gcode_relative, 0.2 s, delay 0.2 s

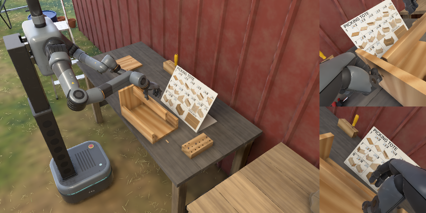R 508 -407 1036, 1 5 -100, 98 21 2, 44, tips 17 16 123, 26 77 124, 6 77 124, -15 77 121. L 466 -153 970, -6 -24 -97, -96 28 -1, 0, tips 38 -63 102, 25 -44 64, 6 -40 65, -13 -38 59. Base. Camera -92 -1528 2048, 38 65 -66, 85 -52 -1

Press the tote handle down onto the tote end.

T1 G91 G1 X0.0 Y0.0 Z0.0 A0.0 B0.0 C0.0 S43.7
